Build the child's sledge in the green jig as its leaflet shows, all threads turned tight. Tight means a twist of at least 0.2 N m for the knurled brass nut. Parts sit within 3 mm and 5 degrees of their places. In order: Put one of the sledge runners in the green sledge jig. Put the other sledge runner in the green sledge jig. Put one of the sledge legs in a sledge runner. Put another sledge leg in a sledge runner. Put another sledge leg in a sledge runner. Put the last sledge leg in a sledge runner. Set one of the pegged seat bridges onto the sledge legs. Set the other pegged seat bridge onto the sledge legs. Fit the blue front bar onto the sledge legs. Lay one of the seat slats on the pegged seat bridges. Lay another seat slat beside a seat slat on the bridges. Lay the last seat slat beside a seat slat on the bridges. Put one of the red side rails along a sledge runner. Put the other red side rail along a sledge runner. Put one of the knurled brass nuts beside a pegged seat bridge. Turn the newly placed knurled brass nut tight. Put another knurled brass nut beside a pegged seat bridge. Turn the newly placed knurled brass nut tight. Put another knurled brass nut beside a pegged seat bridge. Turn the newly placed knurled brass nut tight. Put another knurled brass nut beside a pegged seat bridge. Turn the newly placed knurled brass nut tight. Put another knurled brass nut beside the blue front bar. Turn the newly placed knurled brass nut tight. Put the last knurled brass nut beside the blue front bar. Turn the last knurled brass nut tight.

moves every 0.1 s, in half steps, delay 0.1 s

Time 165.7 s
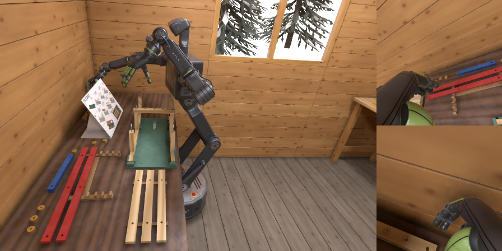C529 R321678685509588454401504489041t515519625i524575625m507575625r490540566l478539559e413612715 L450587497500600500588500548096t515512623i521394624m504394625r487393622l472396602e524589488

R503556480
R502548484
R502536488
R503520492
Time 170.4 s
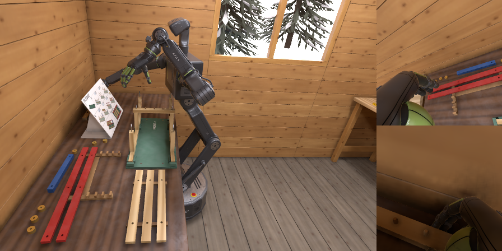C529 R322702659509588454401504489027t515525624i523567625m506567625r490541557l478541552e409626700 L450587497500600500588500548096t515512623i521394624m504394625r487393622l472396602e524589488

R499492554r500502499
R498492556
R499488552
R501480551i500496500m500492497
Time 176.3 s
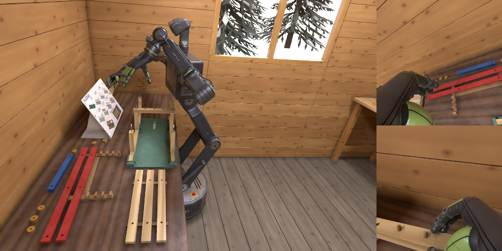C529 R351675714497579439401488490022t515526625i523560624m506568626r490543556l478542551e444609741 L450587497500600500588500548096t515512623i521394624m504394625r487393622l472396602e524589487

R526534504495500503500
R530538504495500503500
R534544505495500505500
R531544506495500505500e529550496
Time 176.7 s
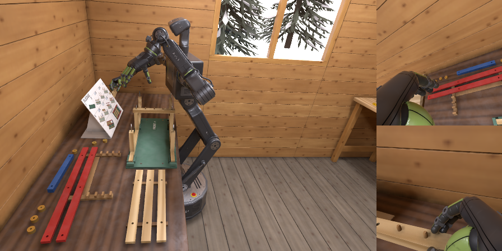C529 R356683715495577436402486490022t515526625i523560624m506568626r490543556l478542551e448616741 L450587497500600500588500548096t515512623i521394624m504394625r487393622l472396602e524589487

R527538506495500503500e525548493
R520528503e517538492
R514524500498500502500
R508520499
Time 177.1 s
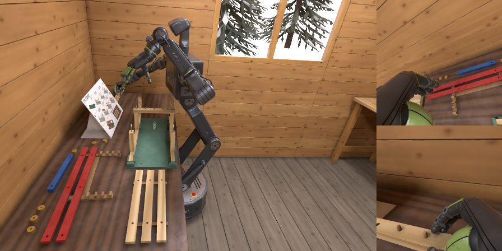C529 R362691717493575434402483491023t515526625i523560624m506568626r490543556l478542551e453625740 L450587498500600500588500548096t515512623i521394624m504394625r487393622l472396602e524589487

R506520499498500502500
R506518501e503528490
R506520501e504530488
R504518501e502526488
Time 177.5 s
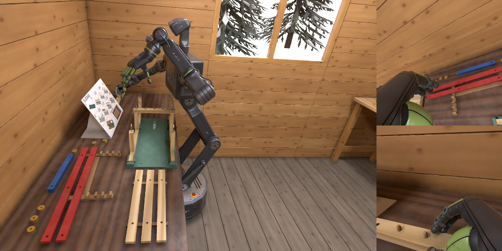C529 R363696717492574433402481491023t515526625i523560624m506568626r490543556l478542551e454631738 L450587497500600500588500548096t515512623i521394624m504394625r487393622l472396602e524589487

R504514499
R504508499
hold
hold
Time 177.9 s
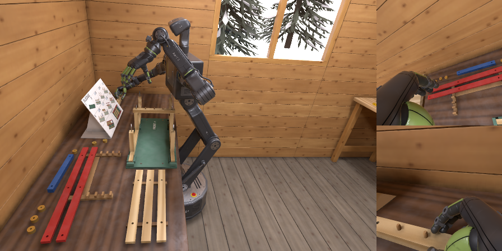C529 R364700717492574433402481491022t515526625i523560624m506568626r490543556l478542551e454635736 L450587498500600500588500548096t515512623i521394624m504394625r487393622l472396602e524589487

hold
hold
R500496502
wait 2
Rt499512497m500490496
R500498500t499506499m500495498
Rt500499500m500501500
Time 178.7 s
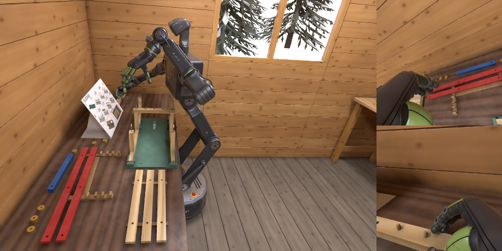C529 R364700717492574433402482491023t515526625i523560624m506568626r490543556l478542551e454635736 L450587497500600500588500548096t515512623i521394624m504394625r487393622l472396602e524589487

Rt500497500i500503500m500502500
Rt500496500i500505500m500504500
Rt500491500i500512501m500509500r500498502l500499502
Rt501493500i500512502m500506500r500499504l500499503
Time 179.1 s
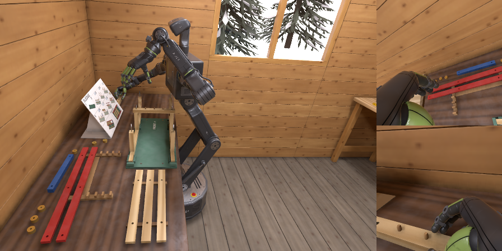C529 R364700717492574433402481491028t514524625i523562624m506570626r490543556l478542551e454635736 L450587497500600500588500548096t515512623i521394624m504394625r487393622l472396602e524589487

Ri500510502r500498507l501498506
Rl501499504
Rr500500504
Rr500500502l500500502
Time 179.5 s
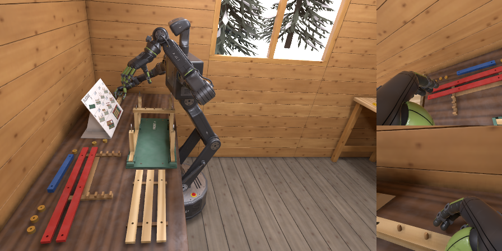C529 R364700717492574433402481491044t515517625i523575626m506576626r490541562l478540556e454635736 L450587497500600500588500548096t515512623i521394624m504394625r487393622l472396602e524589487

Rt500501500i500501500r500500502
Rl500500502
R500488498r500500502
R500474498r500499501e513492508
R501466496508502499500r500499501e520478517
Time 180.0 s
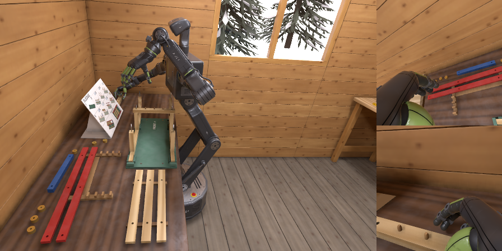C529 R364699717492574433402482491044t515517625i523576626m506576626r490541565l478540558e454635736 L450587497500600500588500548096t515512623i521394624m504394625r487393622l472396602e524589487

R503468492523504495500l501499501e522454527
R502472486537504493500e514432532
R499478482543504494500
R499482482541504494500
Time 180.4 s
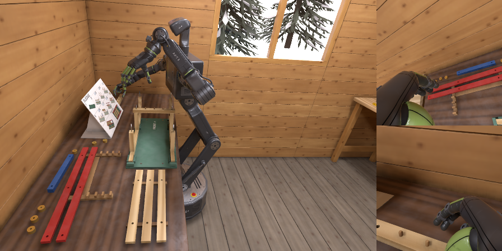C529 R364694716493583445401486491044t515518625i523576626m506576626r490540566l479539559e458626742 L450587498500600500588500548096t515512623i521394624m504394625r487393622l472396602e524589488

R498488484537504495500
R498490484535502495500
R498488488533504494500
R500486488533504495500
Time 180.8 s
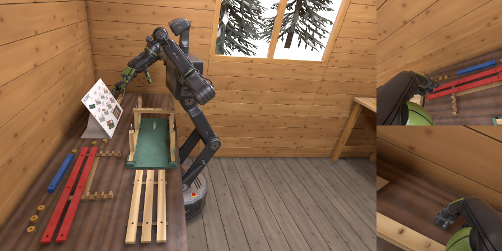C529 R363692713496596471401493491044t515518625i523576626m506576626r490540566l479539559e447602743 L450587498500600500588500548096t515512623i521394624m504394625r487393622l472396602e524589488

R500490486533504495500e379380400
R500490486531502496500e387406385
R500492488525502497500e417440400
Re456472441
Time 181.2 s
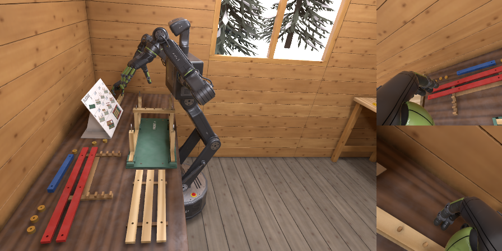C529 R363690712499600494400498493044t515518625i523576626m506576626r490540566l479539559e424577725 L450587497500600500588500548096t515512623i521394624m504394625r487393622l472396602e524589487

R502496500504500499500
hold
R500498502
R500502500
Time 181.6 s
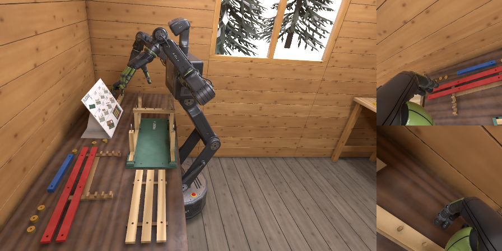C529 R364690711500600500400500493044t515518625i523576626m506576626r490540566l479539559e418573717 L450587497500600500588500548096t515512623i521394624m504394625r487393622l472396602e524589487

R502516500
R502528500
R504536503
R502538502
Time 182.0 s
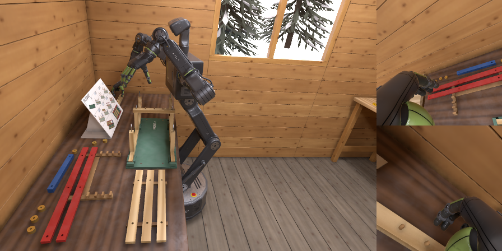C529 R363693711500600500400500493044t515518625i523576626m506576626r490540566l479539559e417576717 L450587497500600500588500548096t515512623i521394624m504394625r487393622l472396602e524589487

R504536501
R502530500e499534510
R502526498e518534531
R502518500e525534538
